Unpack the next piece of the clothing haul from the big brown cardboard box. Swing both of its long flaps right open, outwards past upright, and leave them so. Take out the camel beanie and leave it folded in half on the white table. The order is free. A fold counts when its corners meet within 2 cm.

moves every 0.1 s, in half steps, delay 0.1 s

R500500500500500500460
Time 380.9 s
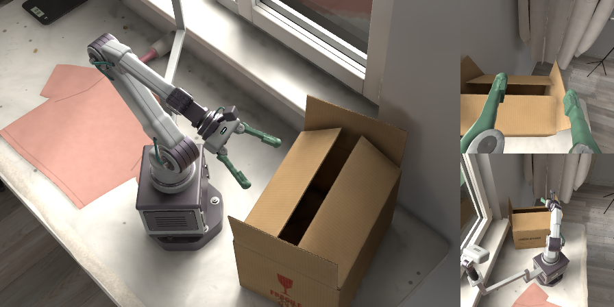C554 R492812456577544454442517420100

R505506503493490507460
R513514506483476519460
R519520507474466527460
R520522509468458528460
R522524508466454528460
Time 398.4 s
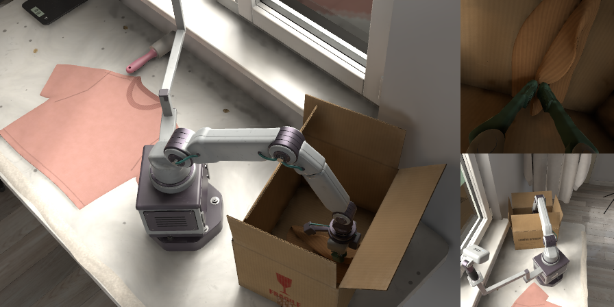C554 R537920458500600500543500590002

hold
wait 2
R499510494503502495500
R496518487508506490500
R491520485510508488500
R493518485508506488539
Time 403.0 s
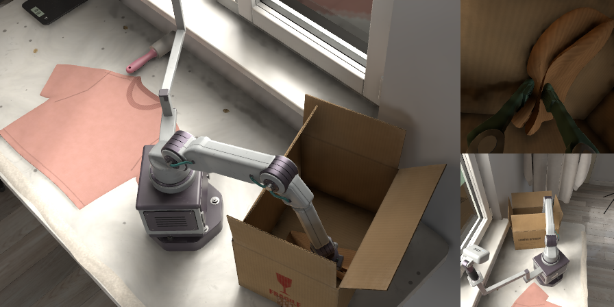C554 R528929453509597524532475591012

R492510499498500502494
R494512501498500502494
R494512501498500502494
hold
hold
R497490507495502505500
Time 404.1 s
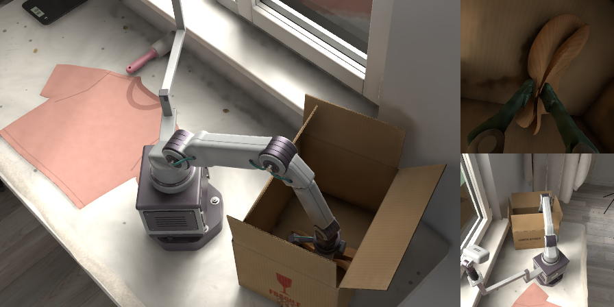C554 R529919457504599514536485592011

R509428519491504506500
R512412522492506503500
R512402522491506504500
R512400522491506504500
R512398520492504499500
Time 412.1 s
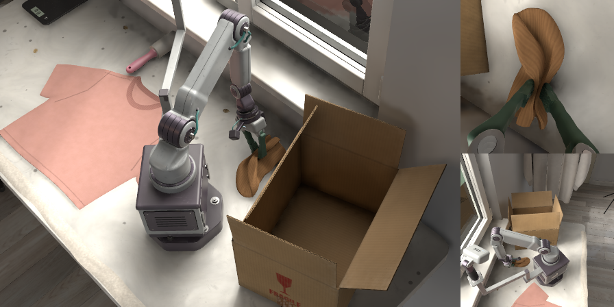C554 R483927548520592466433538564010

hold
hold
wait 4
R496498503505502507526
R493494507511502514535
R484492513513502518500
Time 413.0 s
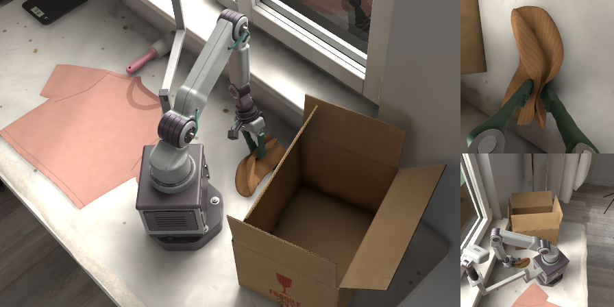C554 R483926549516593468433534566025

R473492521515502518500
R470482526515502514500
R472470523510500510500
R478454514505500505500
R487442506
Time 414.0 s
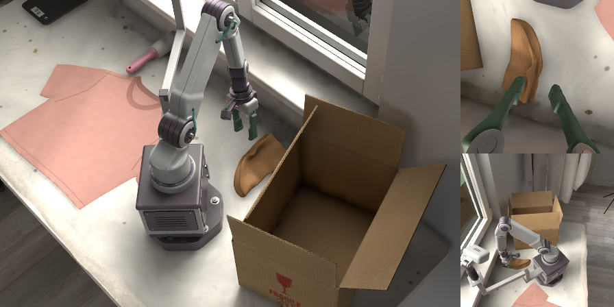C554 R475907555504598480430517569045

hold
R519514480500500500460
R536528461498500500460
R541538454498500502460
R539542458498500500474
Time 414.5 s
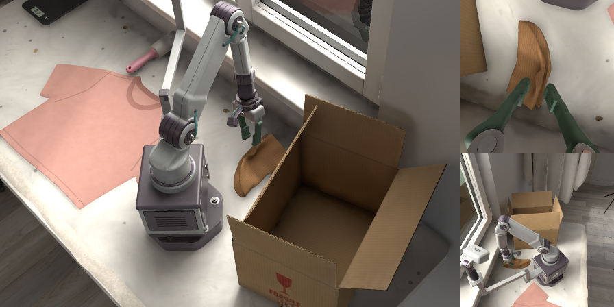C554 R481913548502598479429517569006

R529548468
R517552483497500496500
R507544495
R499534504497500496500
R492524512
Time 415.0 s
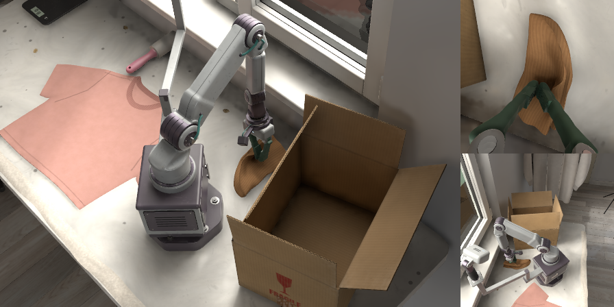C554 R485925543504597476430519569000

R486514515
R483506517
R483502519
R483500519
R483500517
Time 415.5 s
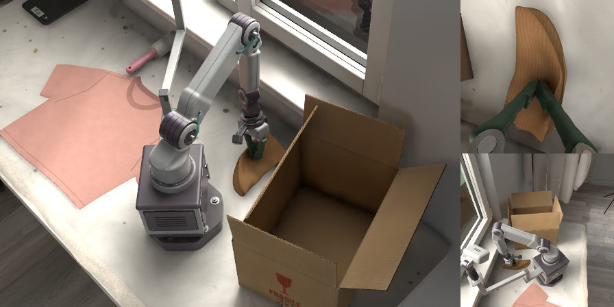C554 R481927548504597476430520569000

R481500520500500500500
R483498517
R486484513
R491466508500500500530
R491454508
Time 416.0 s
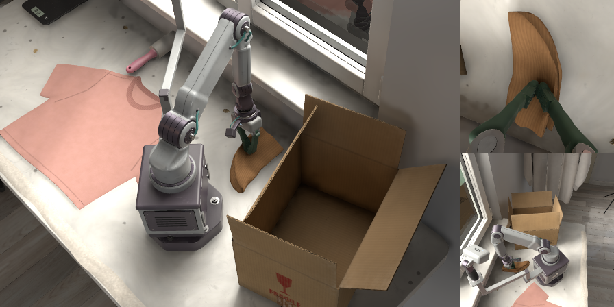C554 R477924552505597476430520569001

R489450508502500502500
R485448509503500506500
R485452509503500506500
R491472508
R496492503
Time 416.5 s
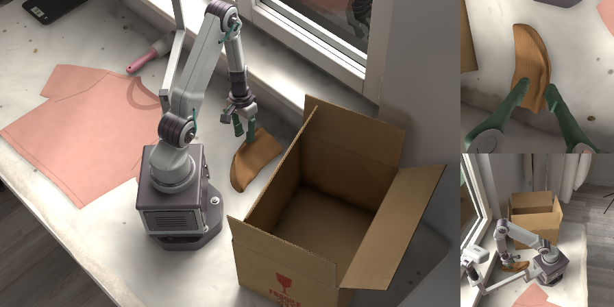C554 R474911554503598478430517569030

hold
hold
hold
R519516494507502507470
R537532491513502514500
R541538491515502514500
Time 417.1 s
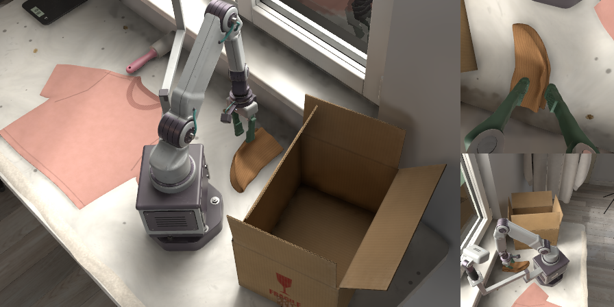C554 R476914554498598481430512570020

R537538493514500512500
R530540499512500512500
R523542502512500510500
R513536502509500506500
R504526501
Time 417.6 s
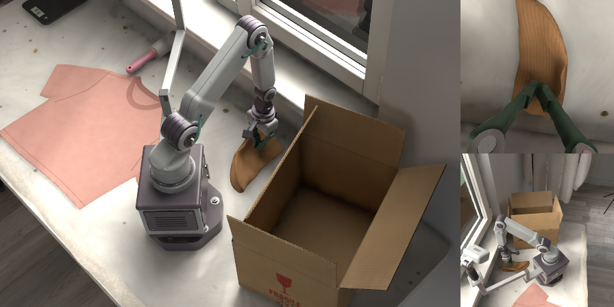C554 R485925553487599493430496571000

R502520502
R500520500
R500514500
hold
hold
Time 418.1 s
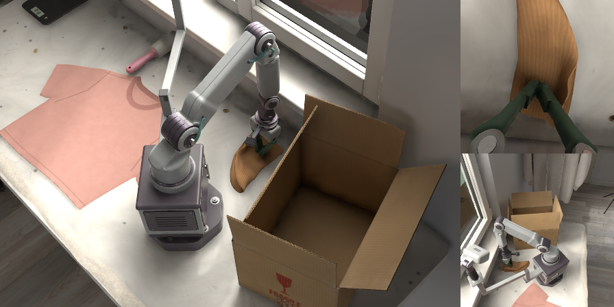C554 R485929553487599494430495571000

R496502503500500500510
R495502505500500500518
R493500507
R491500508500500500520
R489502508
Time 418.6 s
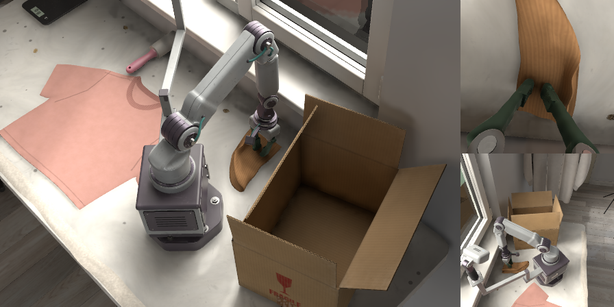C554 R484929554487599495430494571021

R489502508498500500510
R491500508
R491500508500500500508
R491500508
R493500505
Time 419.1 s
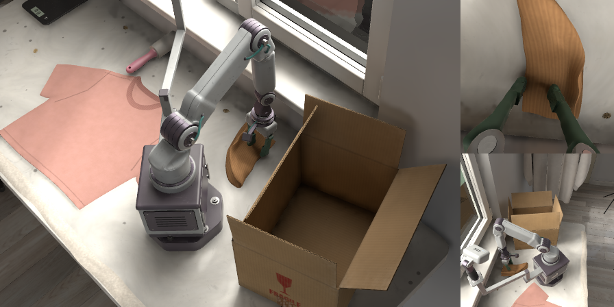C554 R482928556487599495430495571043

R494500501493498497500
R496500499488498492500
R498500500488500490500
R498502498488500490500
R500502498488498488500
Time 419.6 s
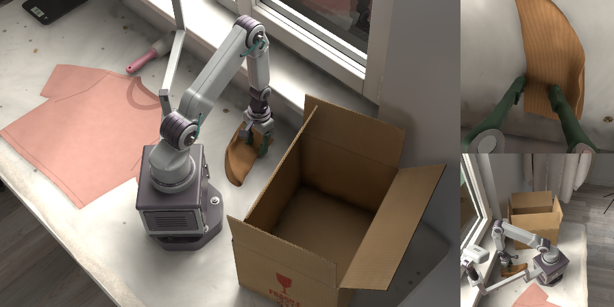C554 R481928557492599488430503571043

R500502498488498490500
R500504500490498492500
hold
R500504498
R500504498498500498500
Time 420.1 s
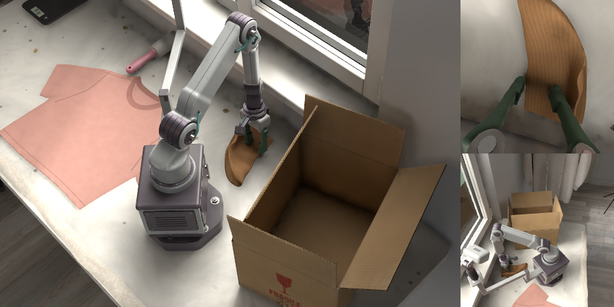C554 R481928557499598482429512570043

hold
hold
R511504484
R523504469
R528504464
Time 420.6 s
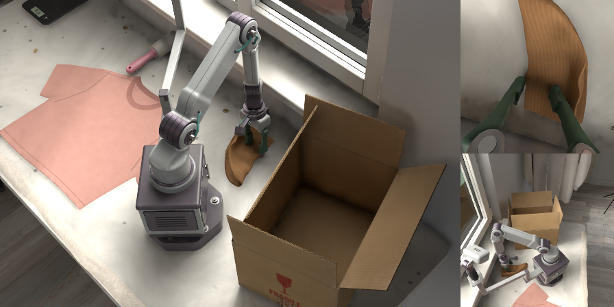C554 R483928555499598482429512570044

R528504464
R529504466
R527500469
R515480481
R499460496496500499496
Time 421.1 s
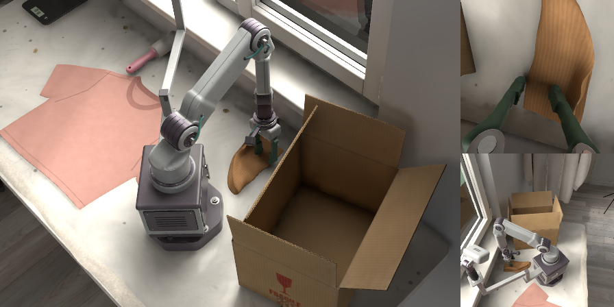C554 R489927547499598482429512570044

R482458515
R469466530498500498500
R462476535497500496500
R463486533
R477494520
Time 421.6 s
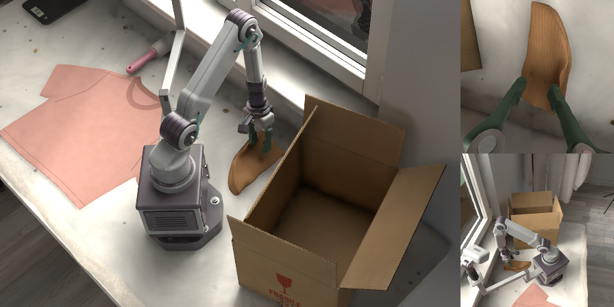C554 R484918552501598480429515569040

R493500507
hold
hold
R496514511505494505500
R492526522508490509500
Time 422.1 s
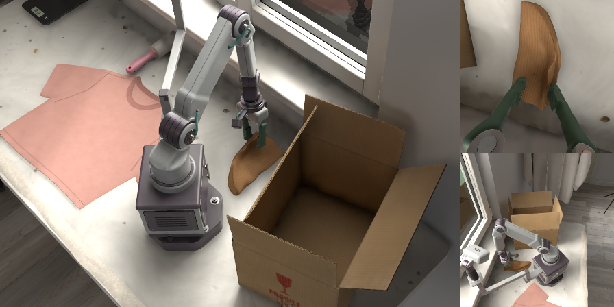C554 R481918555501598480429515569040

R493528518507492507500
R494526511505494505500
R495526507503498504500
R497524505502500502488
R498514502
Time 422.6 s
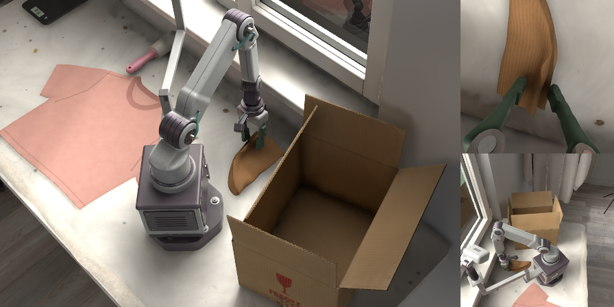C554 R479925558496599485425507565040

R498504500500500500490
R498502498500500500490
R497502496500500500490
R499502496500500500490
R500504498500500500490
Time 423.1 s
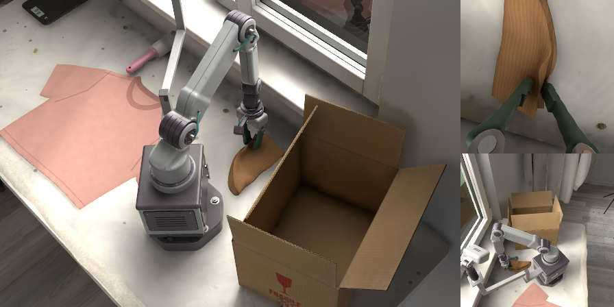C554 R478927558496599485425507565019

R498504498500500500490
R498502498500500500495
R498500498500500500495
hold
hold
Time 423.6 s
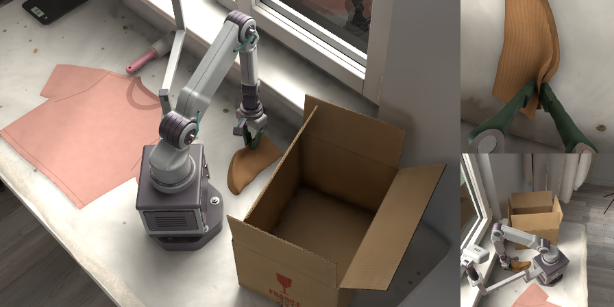C554 R478927558496599485425507565005

hold
R500490500498500498500
R500480500497500496500
R495480505495500495500
R492484510492498491500
